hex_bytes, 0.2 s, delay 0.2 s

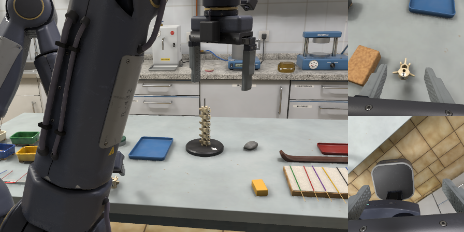R 87 142 639, 0 100 0, 74 0 -68, 110. L -193 444 841, 7 68 73, 99 0 -10, 57. Camera 506, -1 32 95, 100 3 0

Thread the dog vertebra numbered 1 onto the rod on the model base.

8008008008008008000008008008008008008007B8
